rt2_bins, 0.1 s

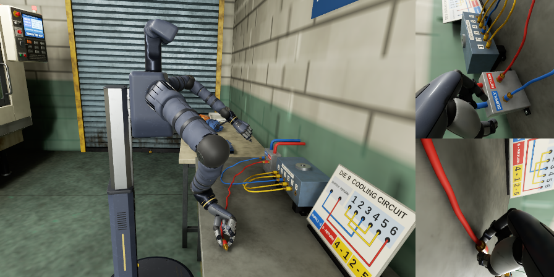R 259 -449 865, -21 -67 -71, 95 -30 0, 4, tips 10 34 124, 17 60 125, 7 45 63, -10 43 56, -22 42 51. L 631 226 1043, 67 4 -74, -6 100 0, 19, tips 15 -23 124, 15 -71 126, 6 -44 74, -10 -40 66, -22 -39 59. Base. Camera -15 -1165 1459, 26 93 -27, 97 -26 3

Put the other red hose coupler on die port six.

0 132 129 138 128 128 138 255 127 125 129 127 131 130 128 128 128 128 128 128 128 128 128 128 128 128 128 128 128 203 128 128 128 128 128 128 128 128 128 128 128 128 128 128 128 128 128 128
